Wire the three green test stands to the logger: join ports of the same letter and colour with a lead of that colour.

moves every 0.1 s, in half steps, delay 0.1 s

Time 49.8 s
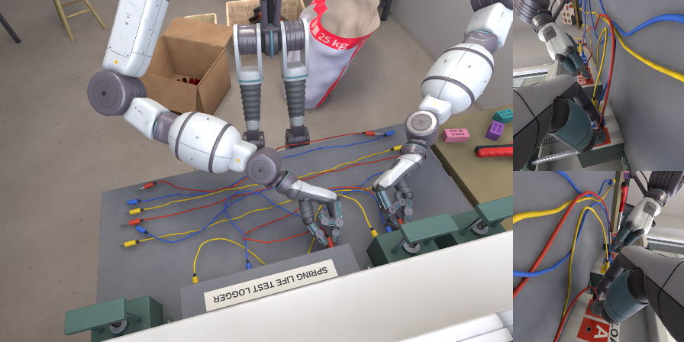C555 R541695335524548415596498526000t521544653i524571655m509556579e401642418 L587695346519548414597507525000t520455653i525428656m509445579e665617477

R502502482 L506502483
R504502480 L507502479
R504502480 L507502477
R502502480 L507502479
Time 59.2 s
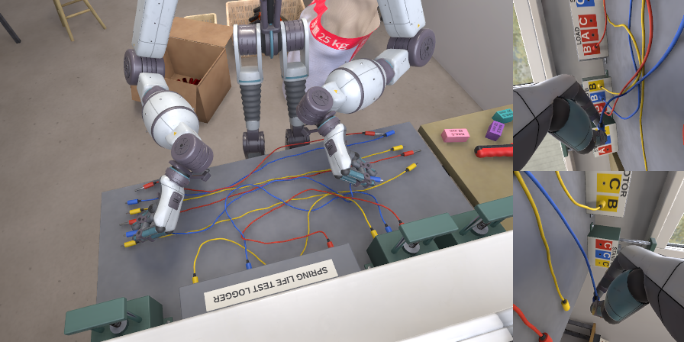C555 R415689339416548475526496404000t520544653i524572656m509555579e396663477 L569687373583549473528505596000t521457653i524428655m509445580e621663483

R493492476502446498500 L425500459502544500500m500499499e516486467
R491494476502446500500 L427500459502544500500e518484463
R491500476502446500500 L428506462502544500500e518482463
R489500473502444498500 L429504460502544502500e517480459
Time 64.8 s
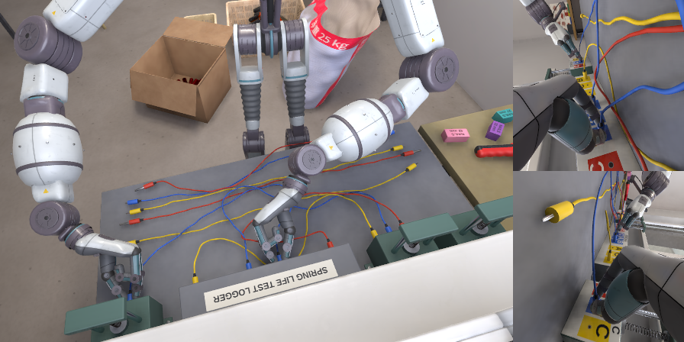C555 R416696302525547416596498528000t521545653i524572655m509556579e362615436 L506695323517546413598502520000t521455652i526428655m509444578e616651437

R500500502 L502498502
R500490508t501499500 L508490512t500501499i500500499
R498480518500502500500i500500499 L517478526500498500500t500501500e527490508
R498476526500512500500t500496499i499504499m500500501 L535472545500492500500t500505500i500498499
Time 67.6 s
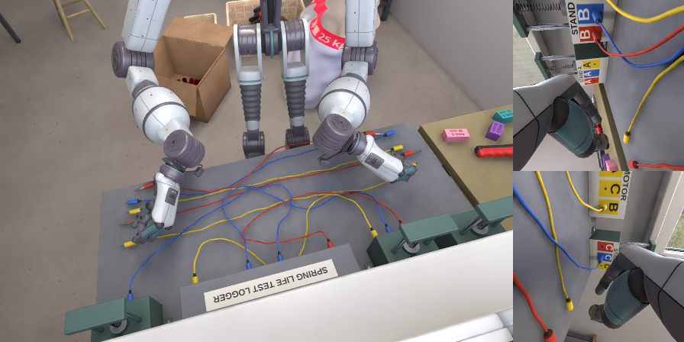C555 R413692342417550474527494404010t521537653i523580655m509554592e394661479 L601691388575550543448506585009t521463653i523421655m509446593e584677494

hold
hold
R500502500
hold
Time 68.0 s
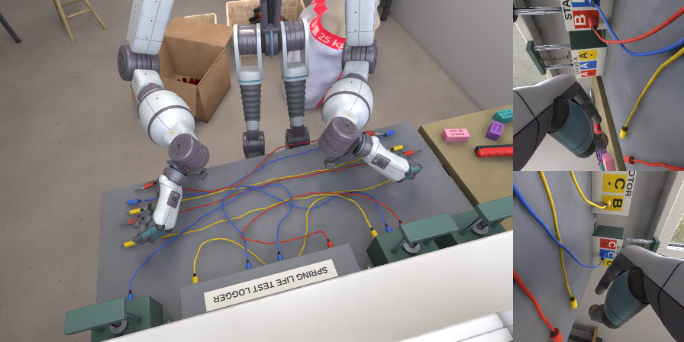C555 R413693342416549476524494403010t521537653i523580655m509554592e395662479 L602692390574550545445506584009t521463653i523421655m509446593e584677494

hold
R487516495 L517518508
R473534490500498498500 L531536517500500498500
R472540490 L531540519e501498533
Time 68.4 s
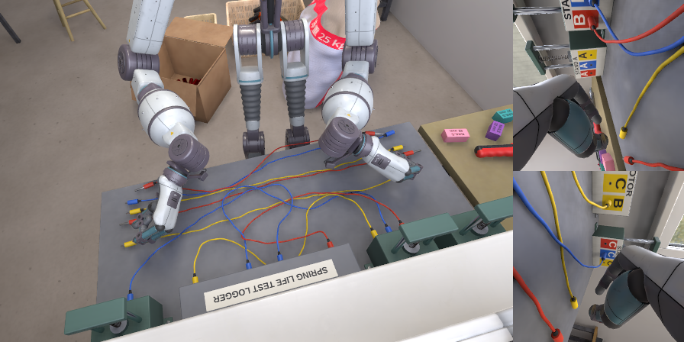C555 R412694342416549476524494403010t521537653i523580655m509554592e394662479 L604694390574550545445506584009t521463653i523421655m509446593e585676495

R477532493 L521534515e492500527
R482530496 L514532509
R490528498 L507528506
R497520497 L503520503
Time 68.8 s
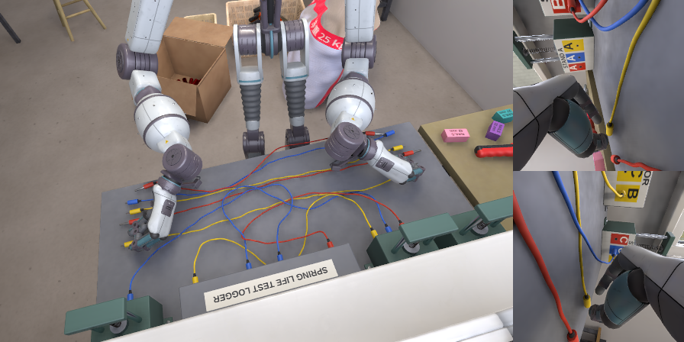C555 R407703340417550476525494403010t521537653i523580655m509554592e394661480 L609702393574549545445506584009t521463653i523421655m509446593e585676501

R500516500 L502518500
R500514500 L500512500
R500508500 L498508500
R500504500
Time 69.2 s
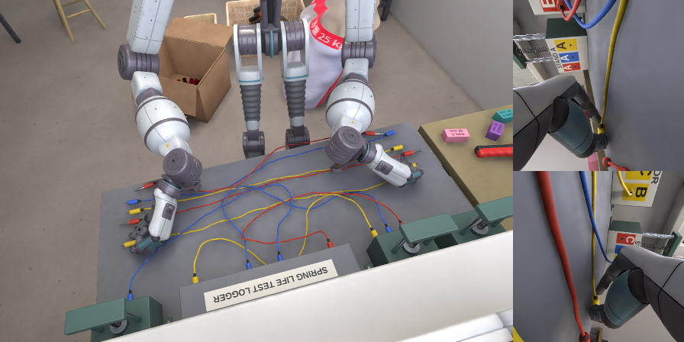C555 R407706340417550475525494403010t520537653i523580655m509554592e395662480 L609705394574549545445506584009t520463653i523421655m509446593e584676501

Rt502500500
Lt502496499i500504499m500500498
Rt503500501i500499500 Lt502492498i501508498m500501496
Rt502501501i500498500 Lt503489497i502512497
Rt502504500i501495500 Lt503490498i502512497m500500496
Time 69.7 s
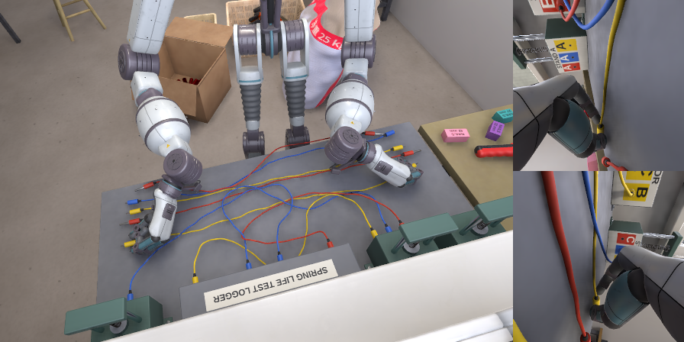C555 R407706340417550475525494403010t520537653i523580655m509554592e395662480 L609706394575549545445506584006t520460652i523422654m509446591e584676501

Rt502505500i501494500 Lm500500496
Rt502506500i501494500 Lt501494499m500500496
Ri501493500 Lt501493498i501510497m500500496
Rt501505500i501492499 Lm500500496
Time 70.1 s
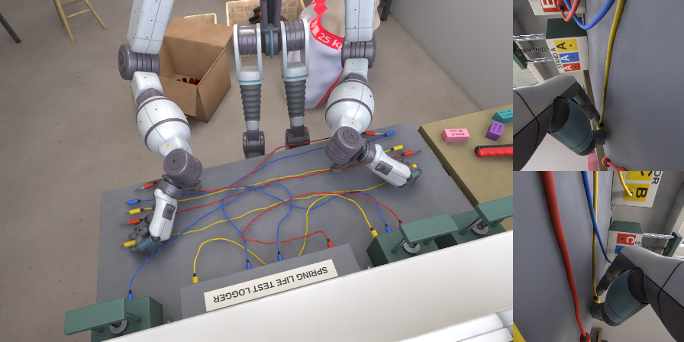C555 R407706340417550475525494403004t520541653i523577656m509554592e395662480 L609705394575549545445507584000t521455651i524425654m509446586e584676501

Rt501506500i501491499 Li502511497m500500496
Ri501490499 Lm500500496
Rt501505498i501491497
Rt502510496i503486495m500500496 Lt501493498m500499498
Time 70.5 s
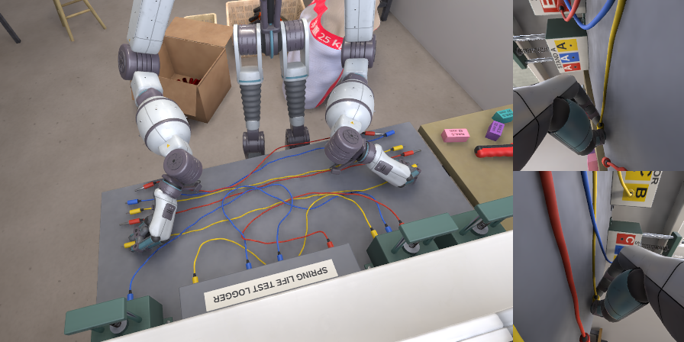C555 R407706340417550475525494403000t520544654i524574657m509554592e395662480 L609705394575549545445507584000t521455651i524425654m509446582e584676501

Rt502515494i503482493 Lm500498498
Rt502514495m500500496
Ri503482494m500500496
Rm500500496 L500502500
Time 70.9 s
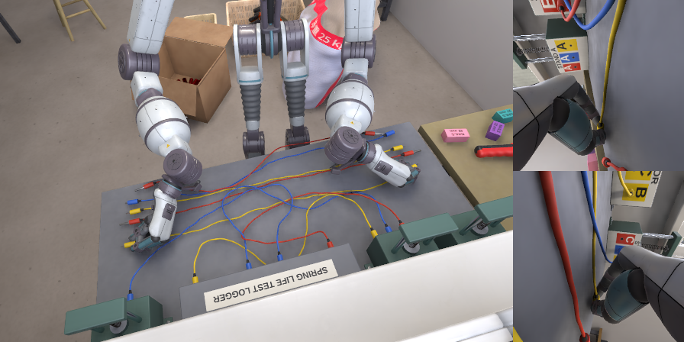C555 R407706340417550475525494403000t520545653i524573656m509554588e395662480 L609705393575549545446507584000t521455651i524426654m509444579e584676501

Rm500500496
Rm500500496
R500500502 L500500500
R502488500m500500496e489494495 L500484498500502500500
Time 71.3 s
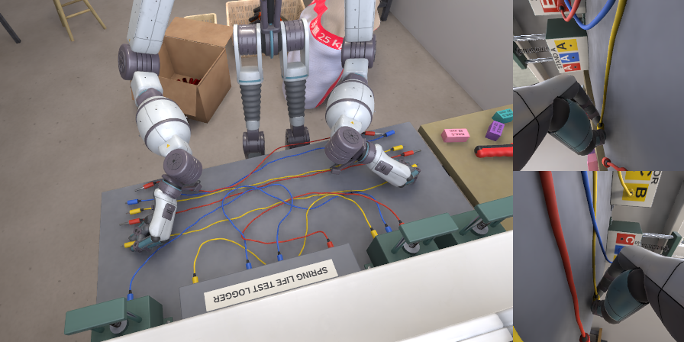C555 R407706340417550475525494403000t520545653i524573656m509555583e394662480 L609705393575549545446506584000t521455651i524426654m509444579e584676501

R505470497500498500500 L499468496500508500500
R512448492500490500500t502510497i502487496m500501497 L500458492500520500500t501496499i501506498
R524440493502482500500t502506499i502491498 L500460492502530500500t501499500i500503499
R541442492502470500500t502507498i502490497 L500462490502540500500
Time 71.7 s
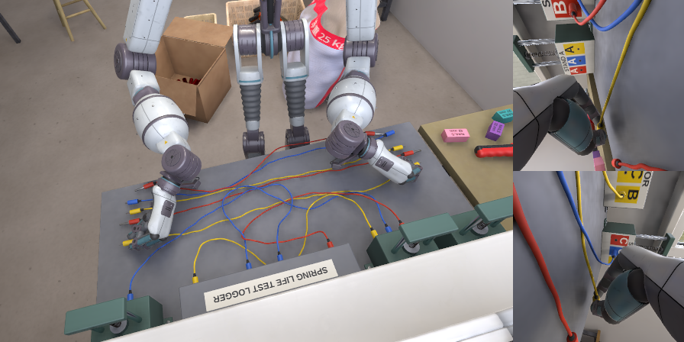C555 R409698339418550471530494405000t520544653i524572656m509555579e389658479 L609699392579549537454506589000t521456651i524426654m509444579e590675504

R553454493502462500500t502508498 L501466488502548500500e585468543
R559468494502456500500t502511497 L500470484502552500500t500495499i500505499e597458542
R562480495500454500500t502512497i501489497 L500476480502552500500t500494499i501506499e602452539
R560488497500454500500t502514496i501487496 L501480478500552500500t500492498i501507498e603446533
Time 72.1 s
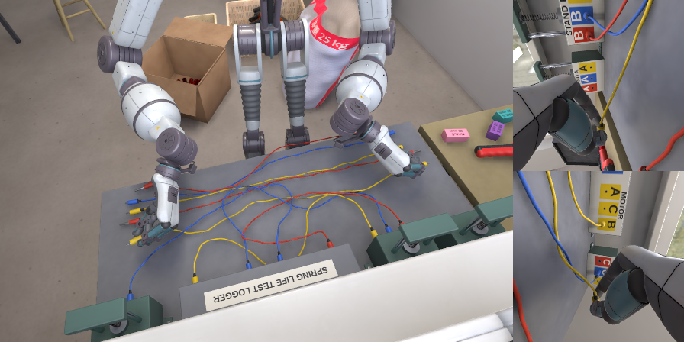C555 R421688336429549449556495417000t521543653i525572656m509556579e378649478 L609691387587549508488505599001t521456652i524426654m509444579e609667513

R558496498502454500500t503515496i502485495 L499488477502554500500t501491497i502509497e609438528
R556496496502452500500t503516495i503484494 L499490475502554500500t501490497i501510497e613430518
R554500495502452500500 L501494476502554500500e612422512
R552504497502452498500t503515495 L502498474502554502500t501490497i501511497e612412504
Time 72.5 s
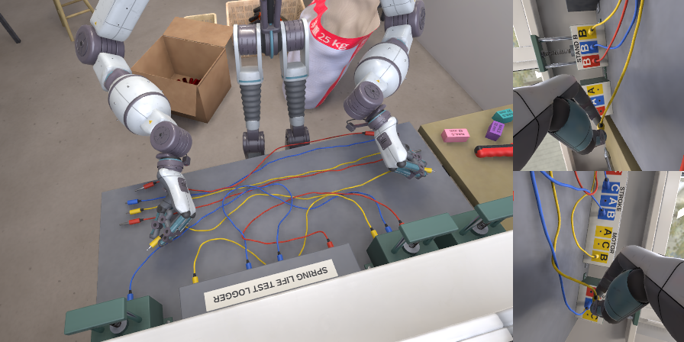C555 R433687335447549431578496437000t520544653i524572656m509556579e370642475 L609688381585548479522504597000t521455652i524427654m509444579e626657516

R552504497502452498500 L502500472502554502500e608406495
R552506497502452500500 L502502472502554502500t501489497i502512496e601402485
R552510495504452501500 L504508472502554500500e593402479
R555508492502452498500 L504510470502554500500e582406473
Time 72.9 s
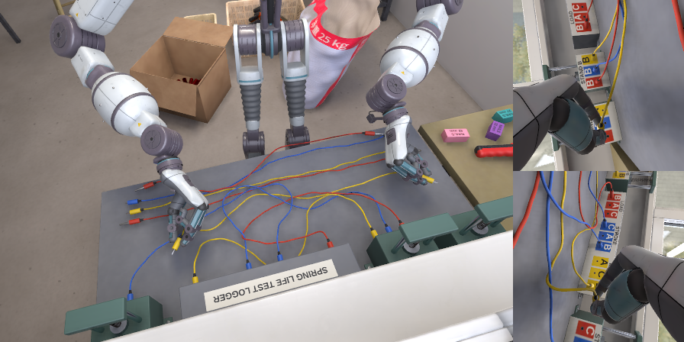C555 R446687334473549417594497467000t520544653i525572655m509556579e361630468 L608688374571549448558503582000t521455652i524427654m509444579e648638516

R554510489502454498500 L505512468502552502500e568416468
R551516491504460499500 L506514471502546502500
R543514489502466500500 L508512473502540502500
R542514487502470500500 L508512473502536500500
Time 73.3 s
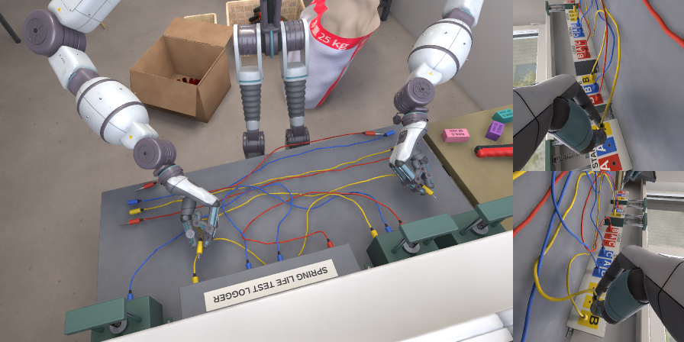C555 R461689331503549413600497502000t520544653i525572655m509556579e357616449 L607690366545549425585502552000t521455652i524427654m509444579e664620508

R545520481502470500500 L510514472502536500500
R545524471502472500500 L511518468502536500500
R537526463504482501500 L514518462502528500500
R523520460504492501500 L513516460502518500500
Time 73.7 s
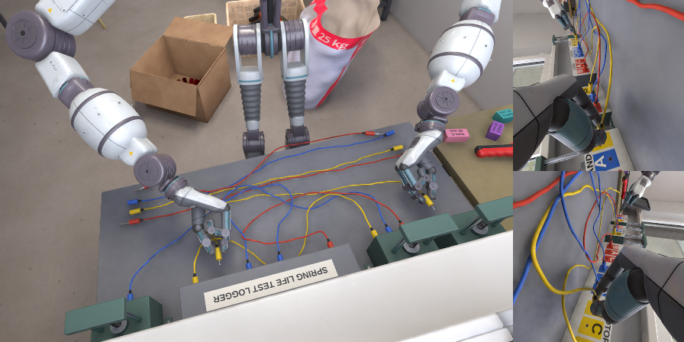C555 R470693328519549415598498520000t520544653i525572655m509556579e360611436 L607693361527549417595502532000t521455652i524427654m509444579e667616503

R512512474t504514496i502486495 L510510472
Rt504512497i501488496 L505502489t502490497i502510497
Rt503508498i500492498m500500499 Lt501494498i501506498
Ri501493498m500501500 L500498502500502500500t501496499i500503499
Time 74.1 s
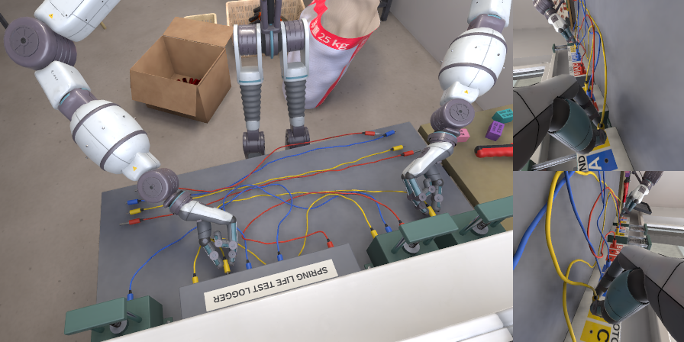C555 R474696322522550416597498524000t521543653i524572655m509556579e364610428 L609695355520550416597502524000t521455652i524427654m509444579e667615497

Rm500500501
Ri501492498 Lm500500501
Li501505499
hold
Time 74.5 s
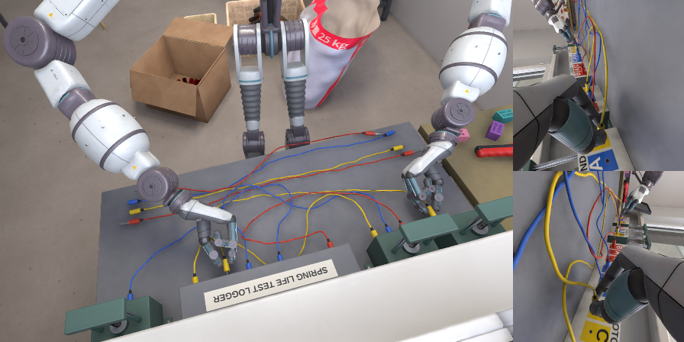C555 R474696323522550416597498524000t522543653i524572656m509556579e364610428 L609695355519550416597502523000t521456652i524426654m509444579e668615497

hold
R500500498496496499500 L500502500500496500500
R501500496494494499500 L503502497500494500500
R502500492497496497500 L504502491
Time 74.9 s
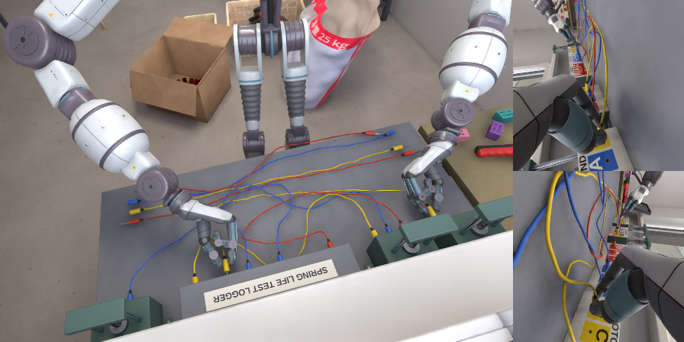C555 R474695322523549416597498526000t522543653i524572656m509556580e364611428 L609695355521550416597502525000t521456652i524426655m509444579e667616497

R503500488 L503500486500498500500
R503500486 L503500486
R503500488 L503500486
R502500490 L502500490
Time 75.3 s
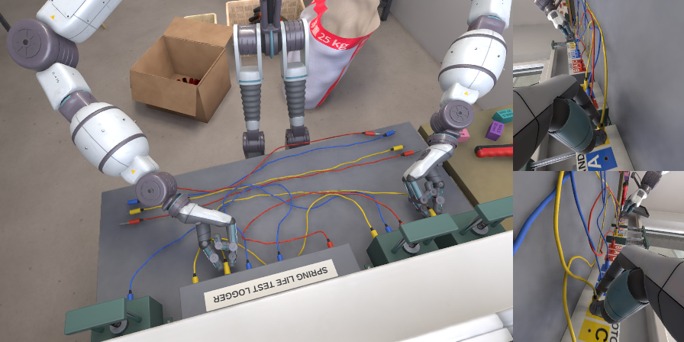C555 R474695320525548416596497527000t522543653i524572656m509556580e365611427 L609695353522550416596502526000t521456652i524426655m509444579e667616495

R501502494 L501500494
hold
Rt501510498i502490497 Lt500495499i500506499
Rt500508498i501492497m500500499 Lt500494498i501507498
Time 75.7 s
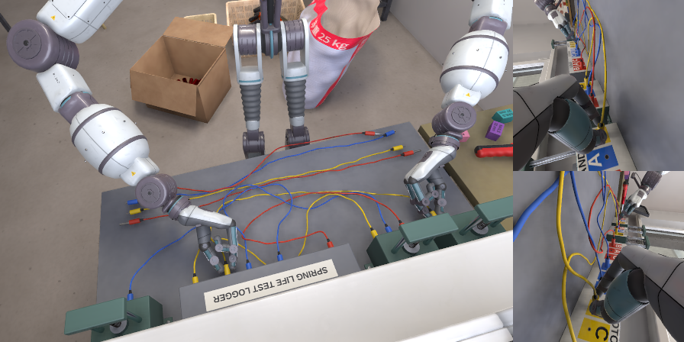C555 R475695319525548416596497527000t522543653i524572656m509556580e366611426 L610695351522550416596502526000t522456652i524426655m509444579e667616494

Rt500509498i501491497 Lt500495499i501506498
R501500496t501512496i502488496m499500500 L501500496t500492498i501509497
R501500494t502519493i503481493m500500501 L503500495t501485495i502515495m500500501
R502500492t503527489i505473489 L504502493t502477491i504523491
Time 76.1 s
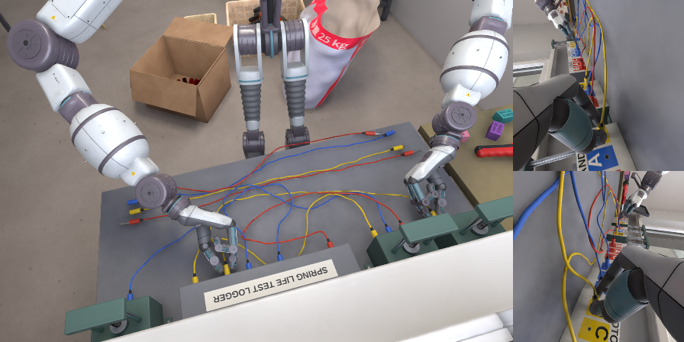C555 R475695319525548416596497527000t522544654i524572656m509556579e366611426 L610695351522550416596502526000t521456652i524426655m509444579e667616494

R502500492t503529488i505470487 L504502491t503474489i505526489m500500499
R502500490t503530488i506468486m500500499 L504502491t503474489i505527488m500500499
R502500490 L504502491
R504502493t505529488 L501502494i501528488
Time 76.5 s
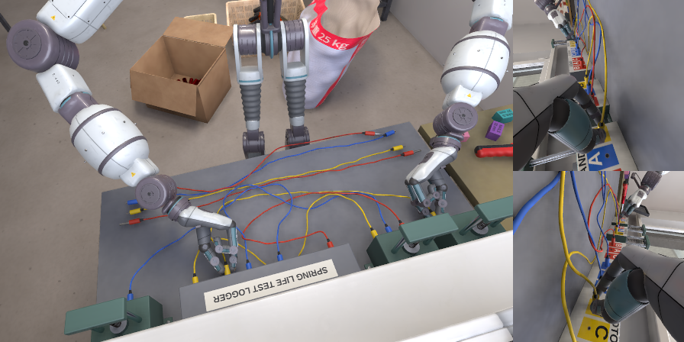C555 R475695318525548416596497527000t521546653i526572656m509556580e366611426 L610695350522550416596502526000t520453651i528427655m509444579e667616493

R504500493 L502500492t506477491
R502500490 L502502490
R503502486 L505502487
R503504484 L505504485t505475490
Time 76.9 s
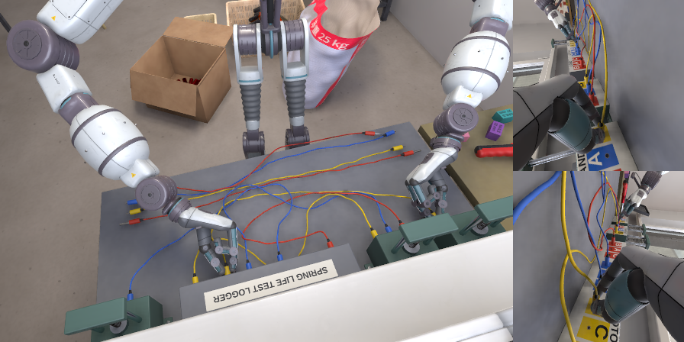C555 R475695318525548416596497527000t520545653i525572656m509556579e367611425 L610695350522550416597502526000t520453651i524428654m509444579e667616492

R504504482 L506504483
R505504479 L509504479
R505504479 L509504477
R504504480 L509506475
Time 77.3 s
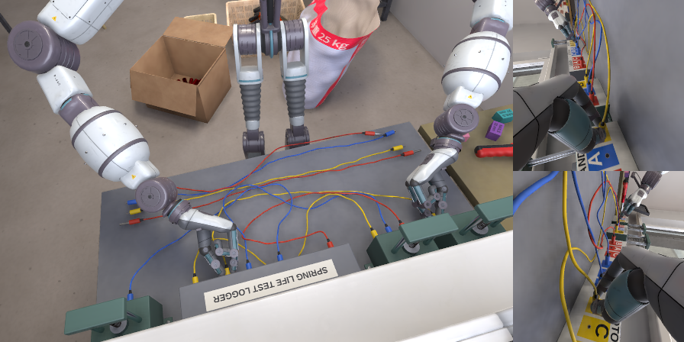C555 R475695316525548416596497527000t521545653i525572656m509556579e368611424 L610695349522550416597502526000t521452651i524428654m509444579e667615491

R505502479498500502500
L509508477
hold
hold
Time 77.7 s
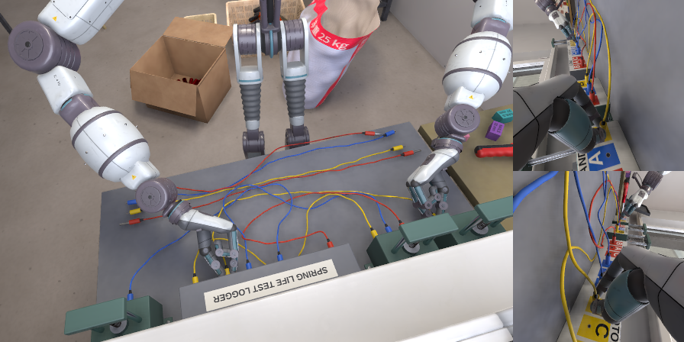C555 R475695316525548416596498527000t521545653i525572656m509556579e368611423 L610695348521550416597502526000t522452651i524429654m509444579e668615490

hold
L509508477
L511506476
hold
L509508475
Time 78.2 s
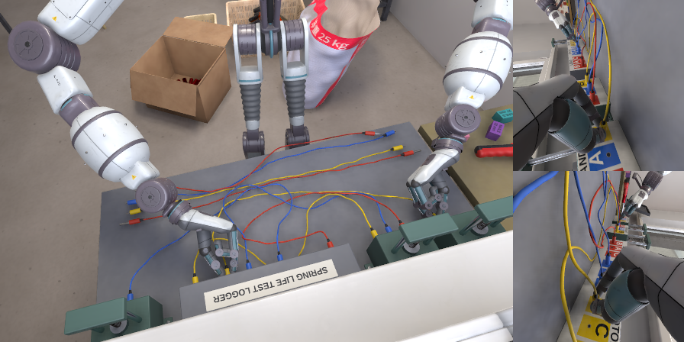C555 R475695316525548416596498527000t521546653i525572656m509556579e368611424 L611694348522550416597502526000t521452651i524429654m509444579e668615489

R504502480 L508508481
hold
hold
R502502490t501515495i502483494 L504504491t502488496i502513495
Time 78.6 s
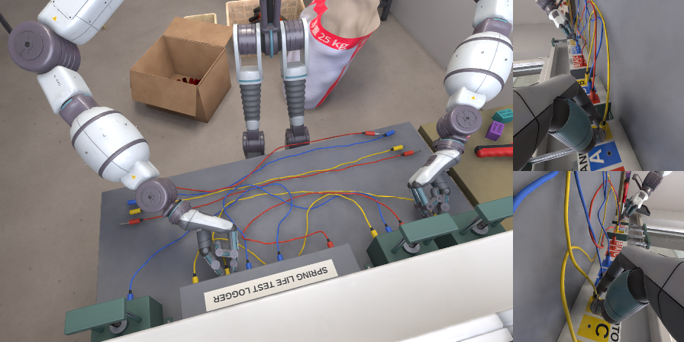C555 R475695316525548416596498527000t521546653i525572656m509556579e368611424 L611694347521550416597502526000t521452651i525429654m509444579e668615489

R500500498500500500500t500500501i500499500 L500500500t500499500i500501500
R500500498t500499500i500501500 Lt500501500i500499500
R500498500 L500498500
R492488510t500500499i500501500 L497490512t500501500i500500499
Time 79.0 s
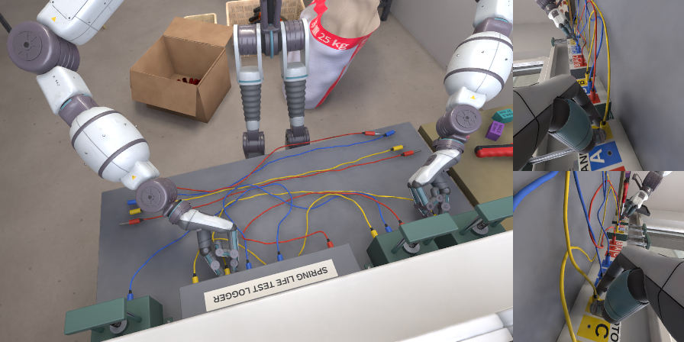C555 R475695316525548416596498527002t521543653i525574656m509556579e367611424 L611694347522550416596502526000t521454652i524427654m509444579e668614490

R482478525500502500500 L494480527500498500500i500500499
R467472538500512500500t501496499i500504499m500500501 L491474541500488500500t500504500i499496500
R459474546498522498500t500494500i499507498m500500502 L489474549498478502500t500506501m500500502
R460480542498526498500i499505499m500498509 L488480545498474502500t500507501i499495501m500499505
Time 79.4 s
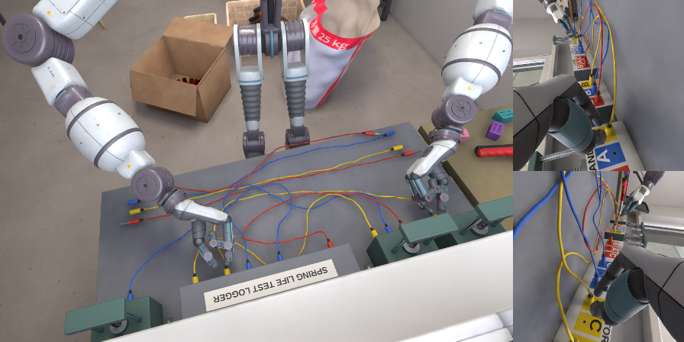C555 R470691322520548414598498521004t521542652i525576655m509556579e363609430 L610690354527550418595502532001t521456652i524425654m509444579e669612494

R464486533498526500500m500498510 L490488539498474500500m500500507
R470490526498526500500t500498501m500499509 L491490531498474500500t501504501i500498501m500504507
R470494526500528500500m500499504e498546575 L493494531500474500500m500502508e486520528
R465494527498534500500i500499500m500500503e504548577 L492494535498470500500i500499500e482528527
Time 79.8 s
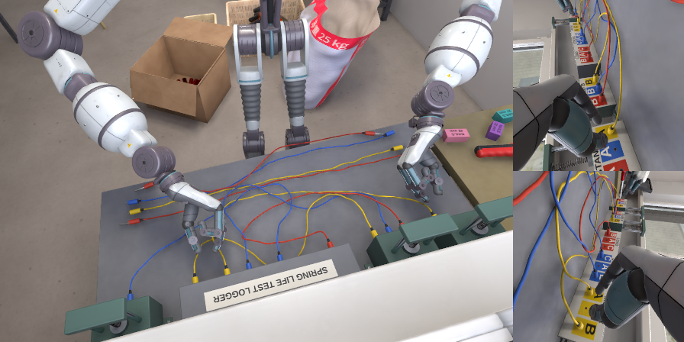C555 R460688330501548412600497499010t521537653i524580655m509553590e358619451 L608687363543550425586503551008t521463653i524421655m509447588e666616505

R463492529498538500500m500501502e513556583 L489494541498464500500t500501500m500498504e471542530
R462496533498542500500e524566587 L488496545498460500500m500499502
R458494534498548500500m500501501e532570587 L488494545498456500500
R456498533498550500500e542572581 L488498546498452500500
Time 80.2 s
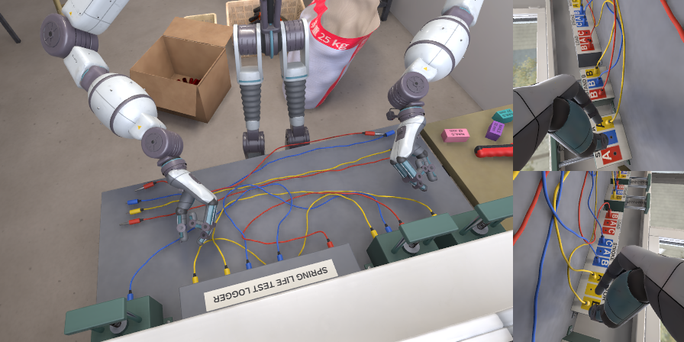C555 R450687336474548416595496469010t521536653i524579655m509554592e361631468 L607686373562550440568504573010t521463653i523421655m509446592e659627512

R454498531496552499500e550570572 L488498546498450498500
R455500529496552499500e556570563 L488500545498450498500
R455502529498552500500 L488502545498450500500m500500501
R455504529500554500500 L490502545498450500500
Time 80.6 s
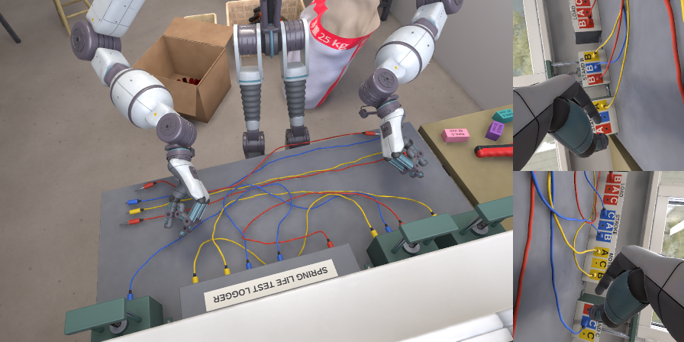C555 R438687344446549431577495436010t521536653i524579655m509554592e371644482 L606686384579550465538504592010t521464653i523421655m509446592e641645518

R453502529498554500500 L490502545498452498500
R448506530498552500500 L492506547498452498500
R446508531498550500500 L491508549498452498500e402560507
R445510529500548500500 L492512547498456500500
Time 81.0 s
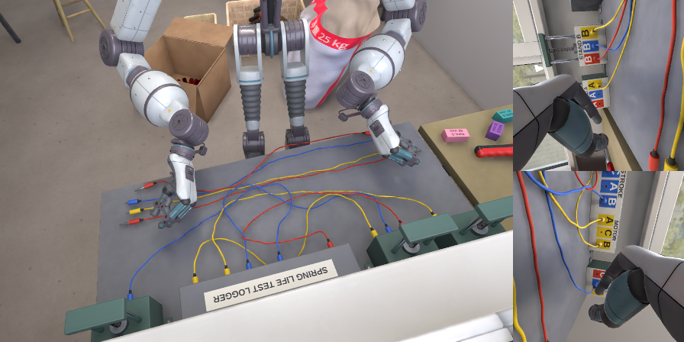C555 R425688351425549456548494412010t521536653i524579655m509554592e385655490 L605687396587550494504505600010t521463653i523421655m509446593e620659522

R445514529500544500500e548532515 L492514545498462500500
R452520524500534500500 L495520540500468498500
R463524519500526502500 L496524530500476498500
R477522511500516502500 L496520518500484500500
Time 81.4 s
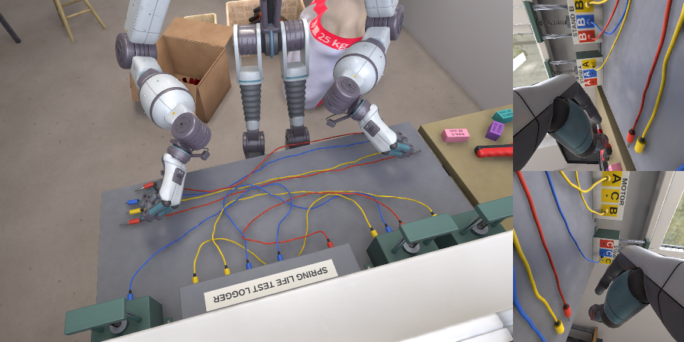C555 R413692358417550477524494403010t521536653i524579655m509554592e392660493 L604691406586550514480506598010t521463653i523421655m509446593e607665524

hold
R500500500500502500500 L500502500
hold
hold
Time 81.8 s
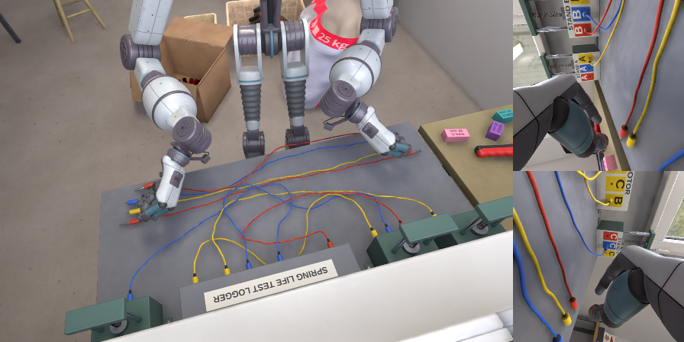C555 R412693358416550479521494402010t521536653i524579655m509554592e393661493 L604692407585550517477506597010t521463653i523421655m509446593e605666524

R500502498 L507508508506500499500
R497506497 L514520521514500501500
R495508497 L520528529520500504500
R495508497 L520528529521498507500
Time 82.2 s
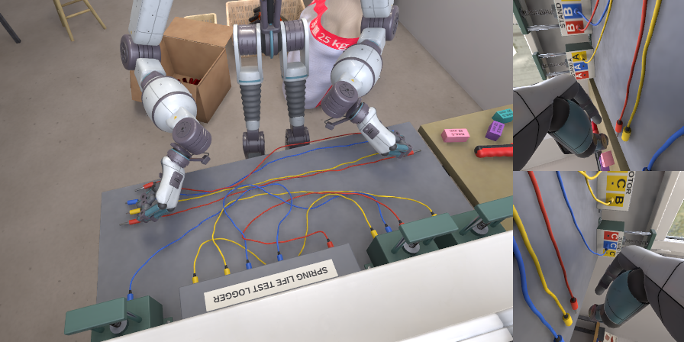C555 R412694358416550479521494402010t521536653i524579655m509554592e394661493 L606695410585549520477499597010t521463653i523421655m509446593e606665525

R495508497500502500500 L516526522518498504500
R495508497 L508524512
R495508497 L503520503
R495508497 L502512498
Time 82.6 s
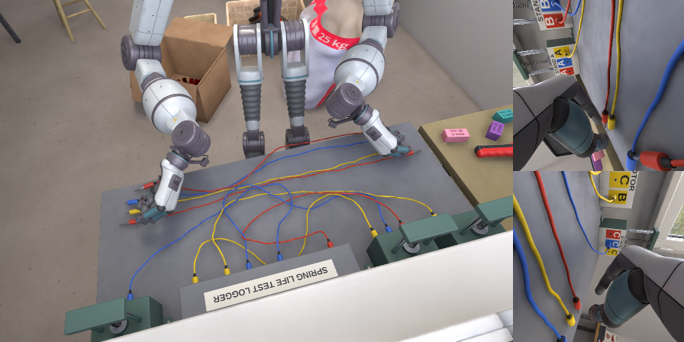C555 R410696357416550480520494402010t521536653i524579655m509554592e394661493 L609701414584549526477489597010t521463653i523421655m509446593e607664527

R494508499 L502506492e508500492
R494510499 L503506484i500499501
R491516496 L507506477
R483526494 L506510475i499494502
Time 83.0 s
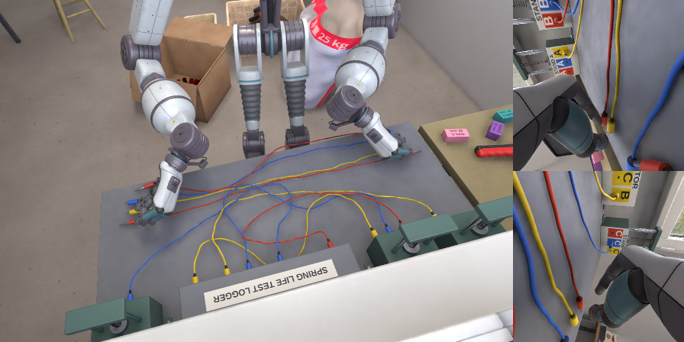C555 R409698357416550480520494402010t521536653i524579655m509554592e394661493 L610701411584548526476490597007t521463653i524426654m509446593e607665525

R483530494 L505514477i499493502
R488528497 L507516479i499495501
R494522499 L506514481494502501500
R498518500 L505510485482502498500
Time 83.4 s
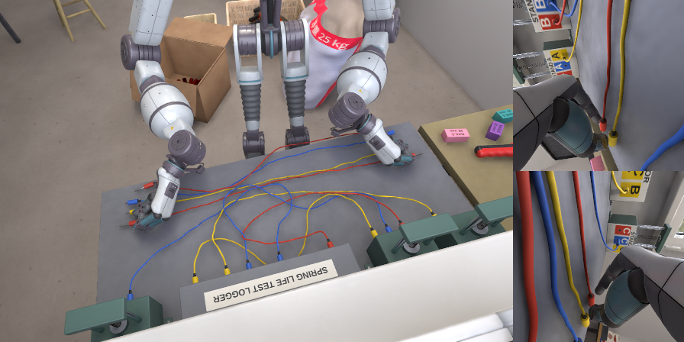C555 R406704356415550480520494402010t521536653i524579655m509554592e394661493 L610703407584549526476490597011t521463653i523418656m509446593e607666522

R500512500 L502508490479500495500i500502499
R500510500t501500500 L499510496480500496500
L498510500486502497500i500502499
L500506500i500501500
